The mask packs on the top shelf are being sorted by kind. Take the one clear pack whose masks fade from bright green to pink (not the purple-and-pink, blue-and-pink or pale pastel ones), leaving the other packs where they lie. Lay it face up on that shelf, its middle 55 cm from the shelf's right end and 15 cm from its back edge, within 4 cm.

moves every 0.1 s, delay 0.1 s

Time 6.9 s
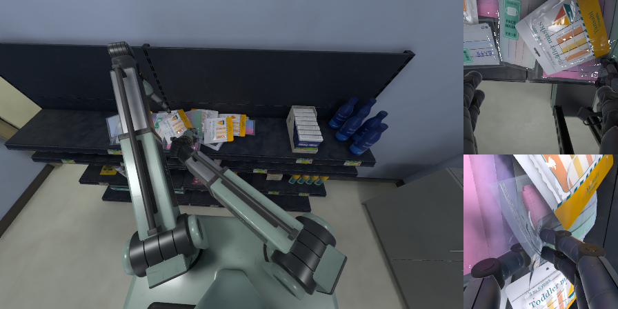C557 R449667390503560580503420560000t500491646i512506648m488505647e465627324 L407626394500600500600500494126t500575645i512426647m488426647e416573372

Ri500483492
hold
hold
hold
R501498500501499498500
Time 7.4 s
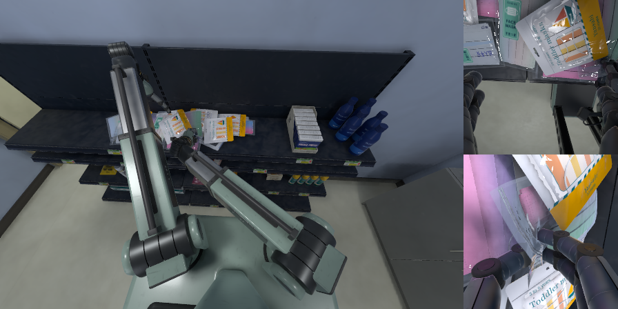C557 R449667390503560580503420560000t500491646i512504647m488503646e465627324 L407626394500600500600500494126t500575645i512426647m488426647e416573372

R501496500503498495500
R502493499506496492500
R503490499509494489500
R503488499511492487500
R503487500512492486500
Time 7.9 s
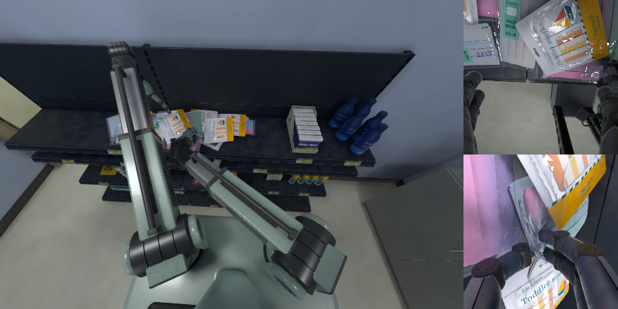C557 R449664390505554584493416554000t500491646i512505648m488504647e465628322 L407626394500600500600500494126t500575645i512426647m488426647e416573372

R507487500511492487500
R512486501510492490500
R520485501508493495500
R526484502506494498500
R528482503504494501500
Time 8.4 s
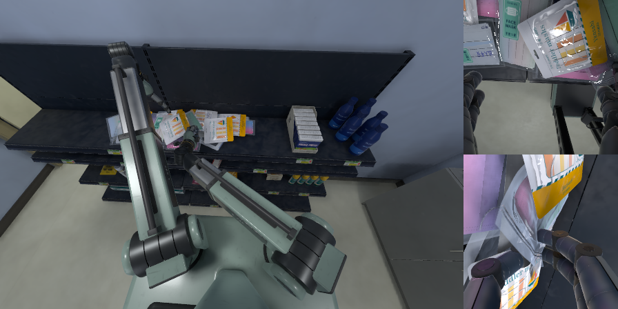C557 R453658390502539592472412538000t500490647i512503647m488503646e471630318 L407626394500600500600500494126t500575645i512426647m488426647e416573372

R528480505503495502500
R522473510502498505500
R517465516502501507500
R511457521501503508500
R508452523500504509500
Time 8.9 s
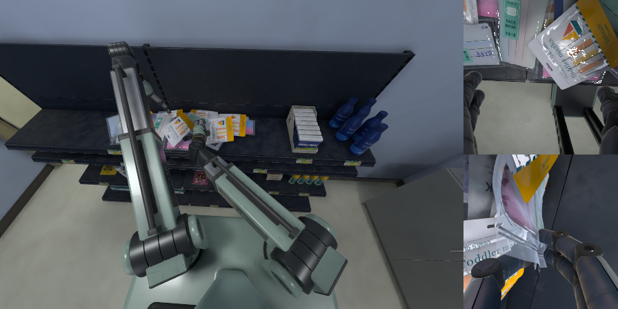C557 R463643395495535594475409532000t500491646i512503647m488504647e483619320 L407622396500600500600500494126t500575645i512426647m488426647e416569373

R506448521500505510500
R506445518500507510500
R506445514500507510500
R506447510500507509500
R505457507501506507500t500521489
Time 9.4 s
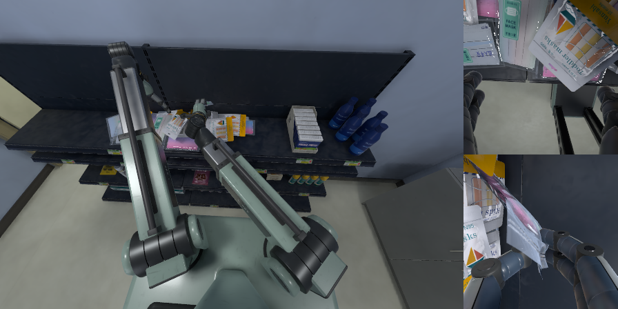C557 R466620404498535594491406534000t500492646i512505648m488504647e484601328 L407622396500600500600500494126t500575645i512426647m488426647e416569373

R504469504501504505500
R502483502
hold
hold
R501499500
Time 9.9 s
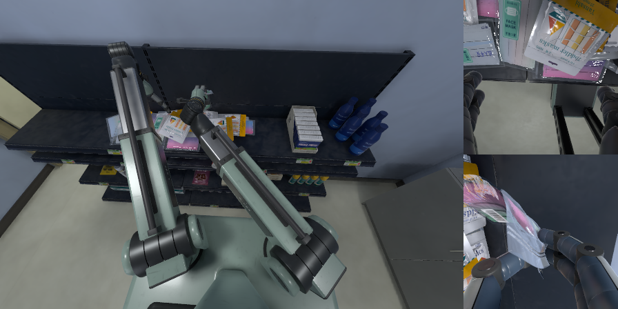C557 R468607406501534594500406534000t500492646i512504647m488504647e483591330 L407622396500600500600500494126t500575645i512426647m488426647e416569373

hold
hold
hold
hold
hold
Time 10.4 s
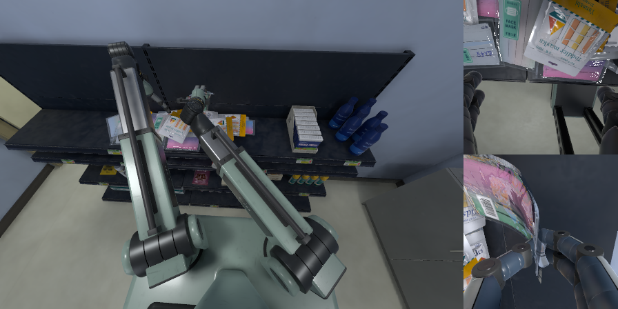C557 R468607406501534594500406534000t500492646i512505647m488504647e483591330 L407622396500600500600500494126t500575645i512426647m488426647e416569373

hold
hold
hold
hold
hold
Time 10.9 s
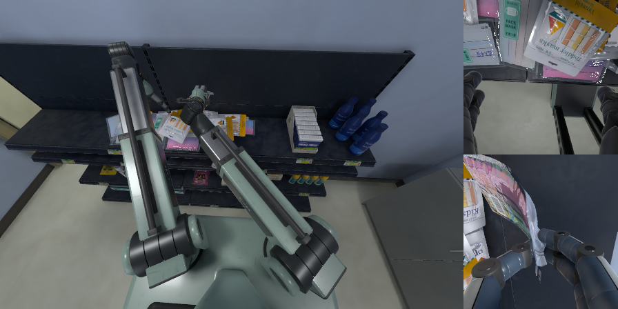C557 R468607406501534594500406534000t500492646i512505647m488504647e483591330 L407622396500600500600500494126t500575645i512426647m488426647e416569373

hold
hold
hold
hold
hold
